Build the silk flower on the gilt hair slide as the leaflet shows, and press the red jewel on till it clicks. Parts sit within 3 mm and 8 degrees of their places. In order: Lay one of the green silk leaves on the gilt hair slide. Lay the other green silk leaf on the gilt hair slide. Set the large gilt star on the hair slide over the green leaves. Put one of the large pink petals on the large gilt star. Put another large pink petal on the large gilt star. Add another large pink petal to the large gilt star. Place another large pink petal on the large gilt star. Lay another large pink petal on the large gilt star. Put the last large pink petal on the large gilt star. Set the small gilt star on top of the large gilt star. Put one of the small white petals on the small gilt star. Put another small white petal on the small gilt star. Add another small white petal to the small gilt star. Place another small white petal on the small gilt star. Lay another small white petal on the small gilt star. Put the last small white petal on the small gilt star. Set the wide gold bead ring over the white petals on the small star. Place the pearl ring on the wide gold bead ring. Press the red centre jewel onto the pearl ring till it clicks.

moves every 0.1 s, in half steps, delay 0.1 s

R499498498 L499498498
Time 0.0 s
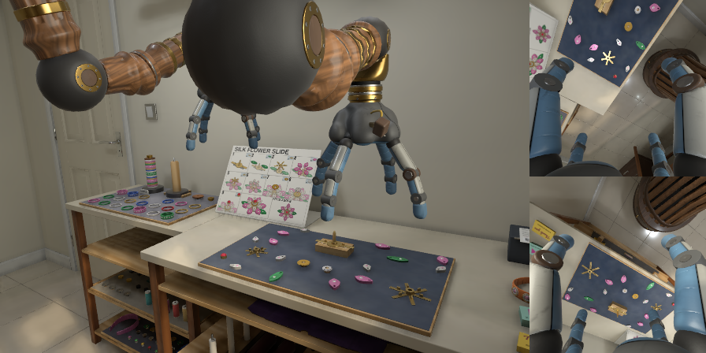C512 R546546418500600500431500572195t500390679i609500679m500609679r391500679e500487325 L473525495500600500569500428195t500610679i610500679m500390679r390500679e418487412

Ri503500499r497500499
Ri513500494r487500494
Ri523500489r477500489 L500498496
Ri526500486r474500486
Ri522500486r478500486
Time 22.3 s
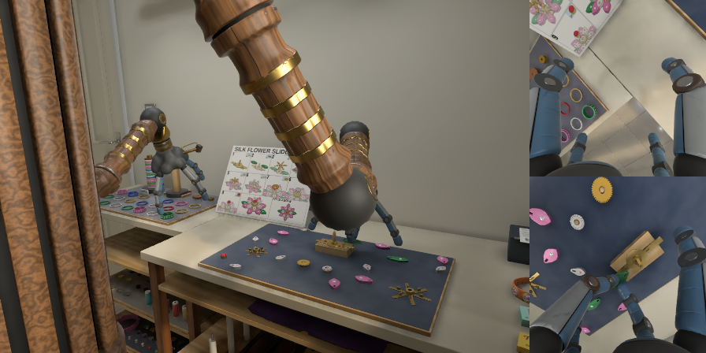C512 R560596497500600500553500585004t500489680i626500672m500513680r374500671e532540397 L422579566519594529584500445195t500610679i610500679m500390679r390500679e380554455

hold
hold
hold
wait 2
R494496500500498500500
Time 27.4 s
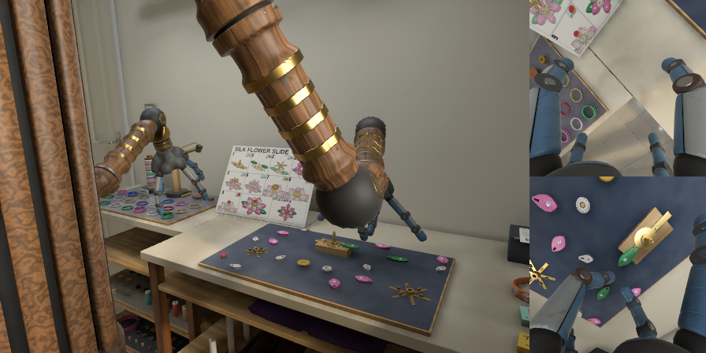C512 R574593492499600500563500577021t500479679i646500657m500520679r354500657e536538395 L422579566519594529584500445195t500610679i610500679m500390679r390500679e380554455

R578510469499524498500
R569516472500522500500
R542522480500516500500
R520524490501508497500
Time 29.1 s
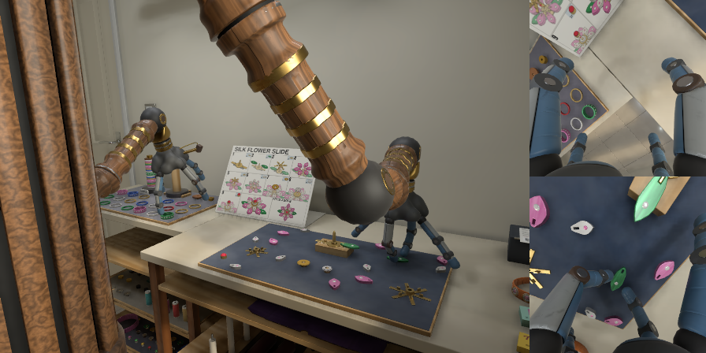C512 R590606486500600500575501566029t500476679i646500657m500525679r354500657e538537395 L422579566518594529584500445195t500610679i610500679m500390679r390500679e380555455

hold
Rt500506500m500495500
hold
Rt500506500m500495500
Rt500506500m500494500
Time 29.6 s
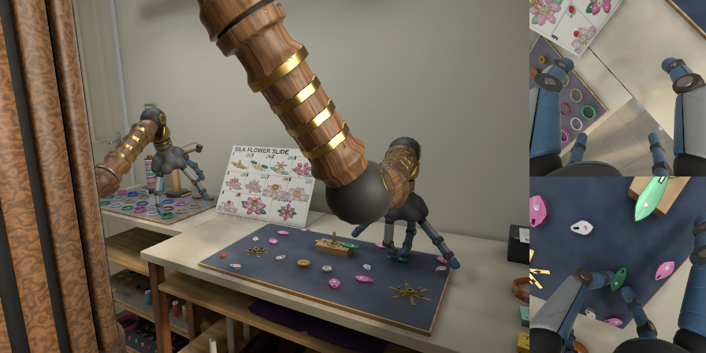C512 R590606486500600500575501566021t500481679i646500657m500521679r354500657e538537395 L422579566518594529584500445195t500610679i610500679m500390679r390500679e380555455

Rt500506500m500495500
Rt500506500m500494500
Rt500507499m500499499
Rt500507499
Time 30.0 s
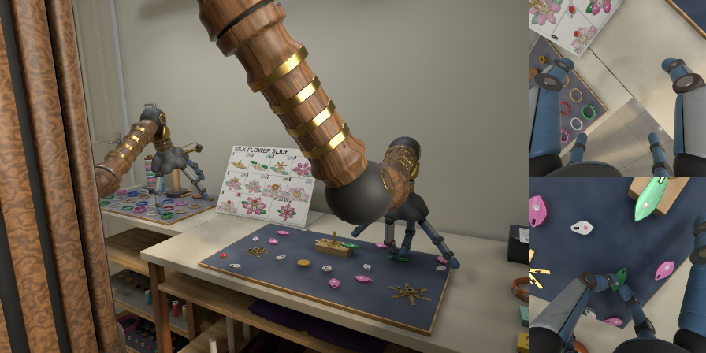C512 R590606486500600500575500566010t500487680i646500657m500517680r354500657e538537395 L422579566518594529584500445195t500610679i610500679m500390679r390500679e380555455

Rt500508499
Rt500503498i498500502m500493498r502500502
Rt500503497i495500504m500491497r507500506
Ri494500505
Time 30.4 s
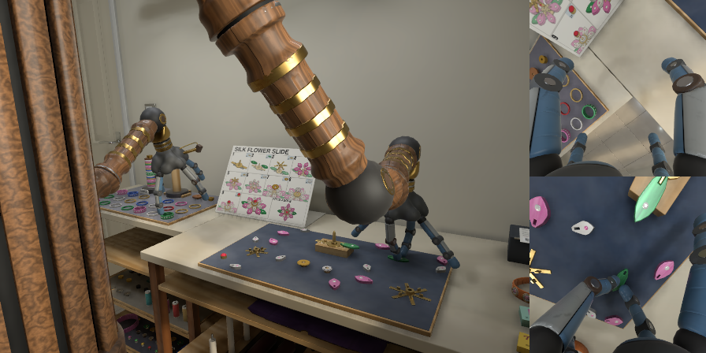C512 R590606486500600500575501566006t500491679i645500658m500517679r355500658e538536395 L422579566518594529584500445195t500610679i610500679m500390679r390500679e380555455

R497490499500498500500i492500506r508500506
R497470497500492500500i493500505r508500506
R492446501502474499500i494500505r508500506e519488494
R482430508500450500500i495500504r508500505e531480492
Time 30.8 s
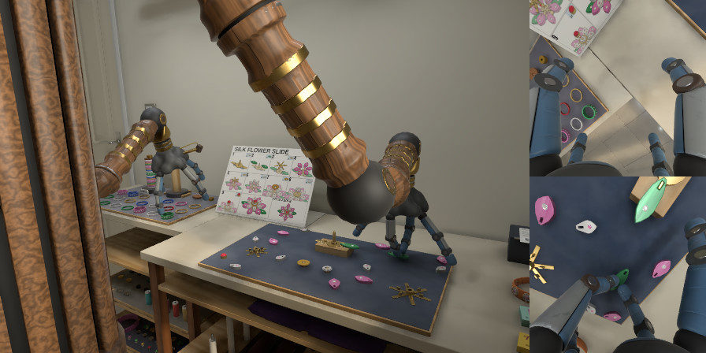C512 R589602486500600500571500570005t500490679i637500664m499515679r364500666e539536395 L422579566518594529584500445195t500610679i610500679m500390679r390500679e380555455

R472430511500432500500i495500504r507500505e535476497
R463446516500422500500i493500505r505500503
R458462520498420501500i493500504r503500502
R452474521498420501500
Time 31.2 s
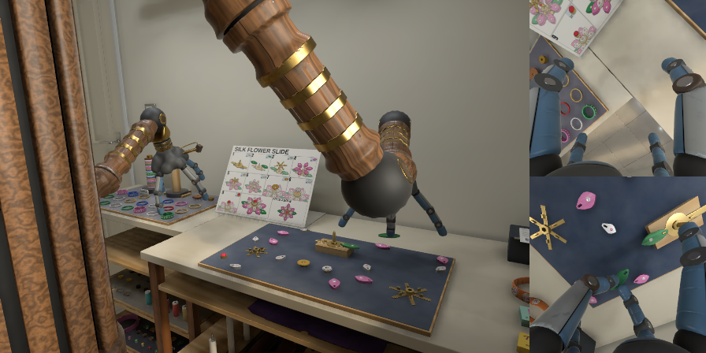C512 R582588490501600500517500598005t500490679i629500670m499515679r372500671e545532392 L422579566518594529584500445195t500610679i610500679m500390679r390500679e380554455

R450484522499420503500
R450490522501420502500e528476508
R449494525501420502500e530476509
R447496523500420500500e526476515
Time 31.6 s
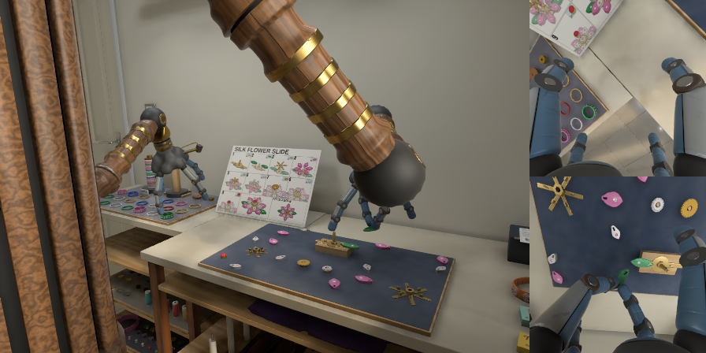C512 R572586494500600500463500593005t500490679i626500671m499515679r373500671e549529393 L422579566518594529584500445195t500610679i610500679m500390679r390500679e380554455

R447498523500420500500e522476516
R447498525501422502500e523474520
R447498523501422502500
R447496523501420502500
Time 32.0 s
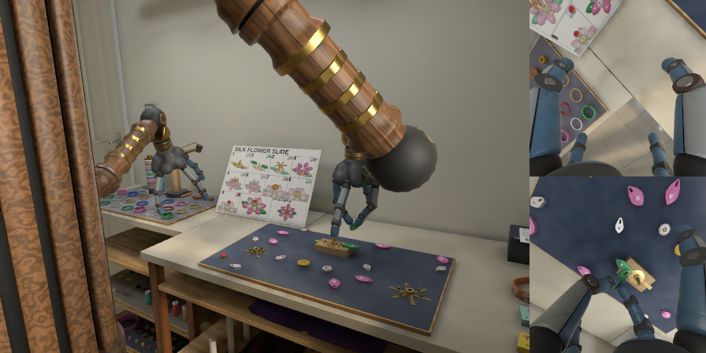C512 R560586500500600500415501553005t500490679i626500671m499515679r373500671e555523396 L422579566518594529584500445195t500610679i610500679m500390679r390500679e380554455

R447498523501420502500
R449500525501422502500
R450504522500422500500
R450510522500420500500
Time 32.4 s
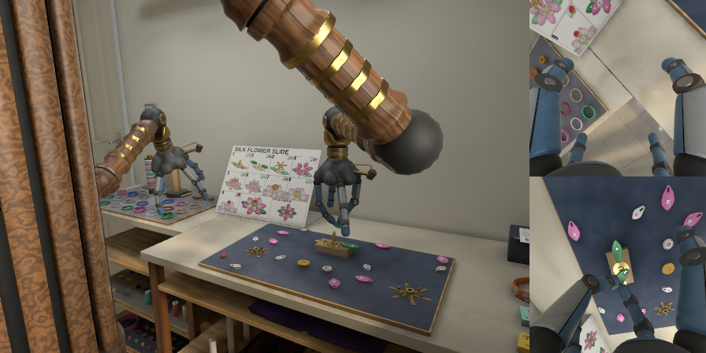C512 R549586506500600499400500493005t500490679i626500671m499515679r373500671e559518401 L422579566518594529584500445195t500610679i610500679m500390679r390500679e380554455

R452516521501422502500
R456524520503424501500e511474534
R466532513503436501500
R481534506501456502500
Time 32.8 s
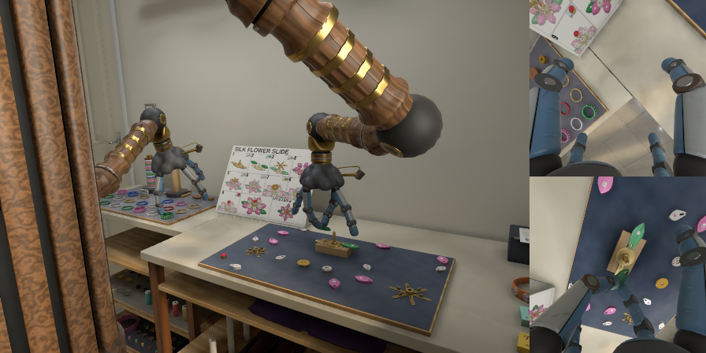C512 R538592511501600499425500434005t500490679i626500671m499515679r373500671e562511410 L422579566518594529584500445195t500610679i610500679m500390679r390500679e380554455

R490528503501476502500
hold
R499500498502498499500
R499498498502500499500
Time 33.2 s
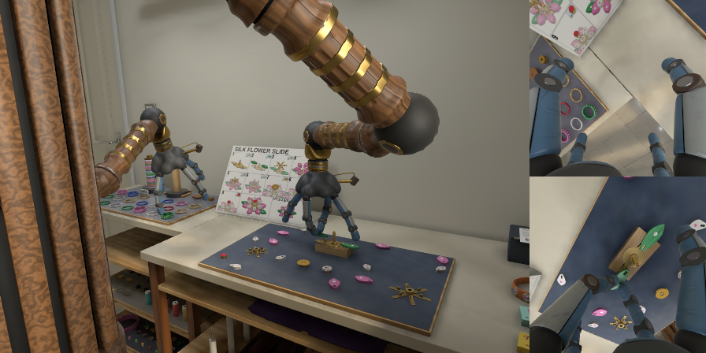C512 R537596511500600500433500426005t500490679i626500671m499515679r373500671e562511411 L422579566518594529584500445195t500610679i610500679m500390679r390500679e380554455

hold
R499498498
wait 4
R499504498500502500500
R499510498500504500500
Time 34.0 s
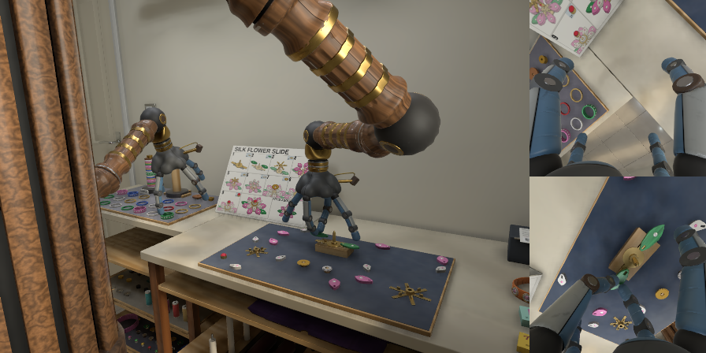C512 R537596511500600500433500426005t500490679i626500671m499515679r373500671e562511411 L422579566518594529584500445195t500610679i610500679m500390679r390500679e380554455

R497510499
R497506499
R497504499
R499502498
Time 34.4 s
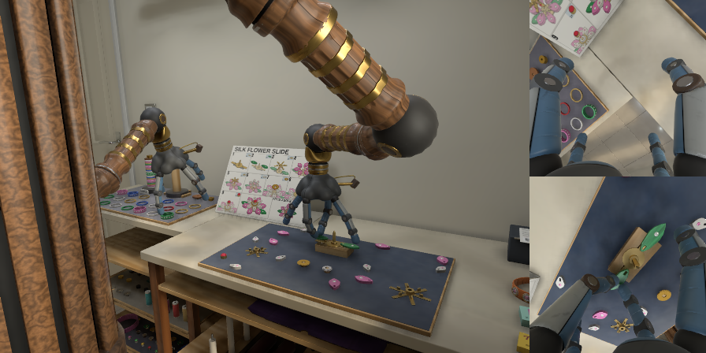C512 R537598511500600500432500427005t500490679i626500671m499515679r373500671e561512411 L422579566518594529584500445195t500610679i610500679m500390679r390500679e380554455

R499504498
R497504499
R497504499
R499502498
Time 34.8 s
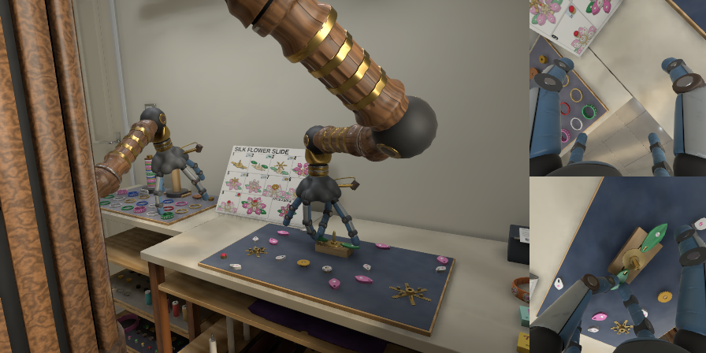C512 R537599511500600500432500427005t500490679i626500671m499515679r373500671e561512411 L422579566518594529584500445195t500610679i610500679m500390679r390500679e380554455

hold
hold
Rt500503498
Rt500500498i505500497m501497497r496500497
Rt500494500i511500493m501502499r487500491
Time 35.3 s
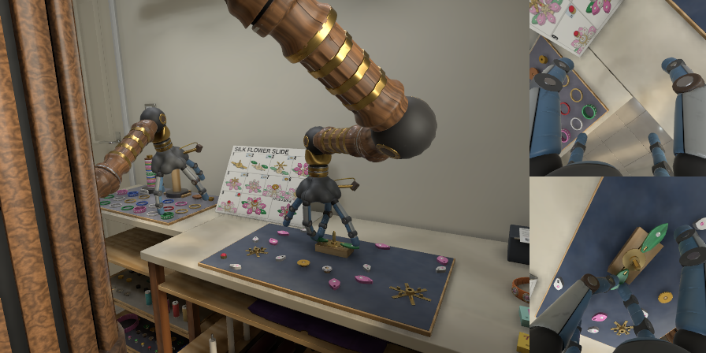C512 R537600511500600500432500427005t500489679i627500671m499514679r372500671e561512411 L422579566518594529584500445195t500610679i610500679m500390679r390500679e380554455

Rt500491500i514500490m501506500r484500489
Rt500491501i512500491m501507501r486500490
Ri509500493m500505501r492500493
Rt500498500
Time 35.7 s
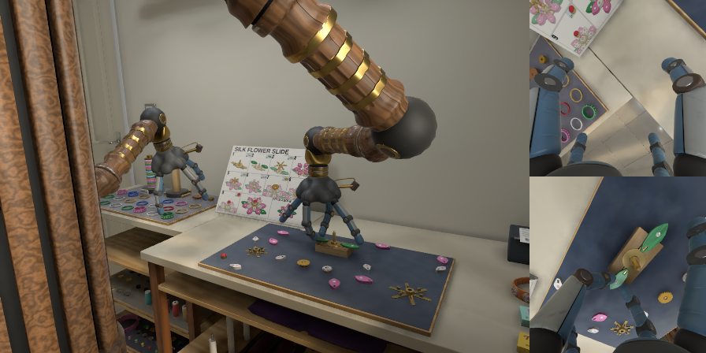C512 R537600511500600500432500427019t500481679i640500662m500519678r356500660e561512411 L422579566518594529584500445195t500610679i610500679m500390679r390500679e380554455

Ri504500497
Ri503500498
R499486498r497500497
R499472498500502500500r497500497
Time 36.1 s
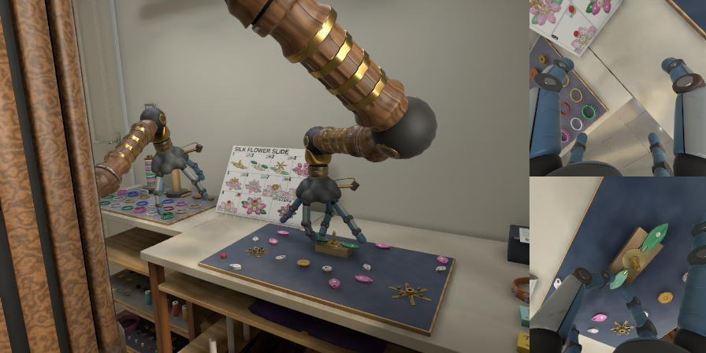C512 R537599511500600500432500427021t500480679i647500657m500520679r359500662e561512411 L422579566518594529584500445195t500610679i610500679m500390679r390500679e380554455

R503458491500506500500r497500497
R512450477500510500500r497500497
R529456451500522500500r497500497
R545472423498532501500r497500497
